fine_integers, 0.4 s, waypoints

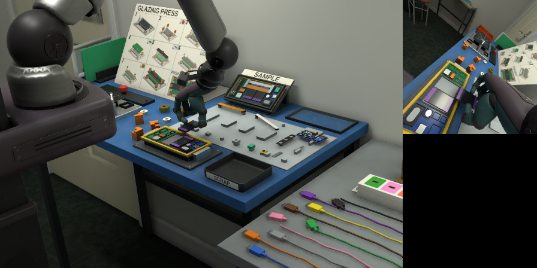R 452 105 37, -2 -2 -100, -8 100 -1, 15, tips 17 26 107, 17 67 108, 6 45 63, -10 42 56, -22 41 51. Base. Camera -308 -952 617, 54 73 -42, 78 -63 -8
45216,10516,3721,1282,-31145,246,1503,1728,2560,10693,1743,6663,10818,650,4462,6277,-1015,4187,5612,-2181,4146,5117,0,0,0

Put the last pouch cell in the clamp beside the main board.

39695,10586,2673,1509,-31029,202,0,1734,3126,10457,1778,6057,10573,651,4514,6261,-1014,4289,5578,-2129,4106,5189,-3,14,0
